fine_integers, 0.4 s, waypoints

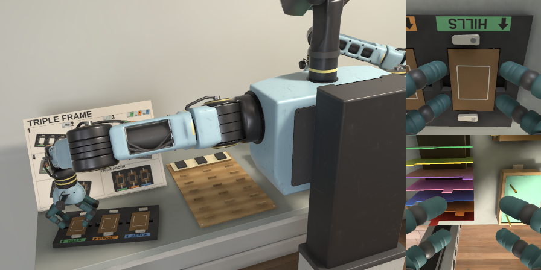R 399 -213 240, 0 0 -100, 0 -100 0, 45, tips 19 -30 115, 19 30 115, -19 30 115, -19 -30 115. L 333 599 26, -5 0 -100, 27 96 -1, 45, tips 19 31 114, 19 -31 115, -19 -31 114, -19 30 115. Base. Camera -674 511 726, 87 -27 -42, -32 -95 -5
39877,-21301,24041,-31369,-12,-39,4451,1857,-3049,11461,1857,3022,11459,-1857,3022,11479,-1857,-3038,11453,33311,59932,2624,-4239,-30646,115,4513,1857,3052,11440,1857,-3081,11471,-1857,-3058,11444,-1857,3036,11455,0,0,0

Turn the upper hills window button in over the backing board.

39885,-21283,24043,-31362,-12,-23,4453,1857,-3049,11466,1857,2954,11476,-1857,3056,11514,-1857,-3015,11424,33968,60140,3169,-4207,-30467,-77,6574,1857,4252,12790,1857,-4481,12972,-1857,-4508,12944,-1857,4486,12955,-2,6,-2
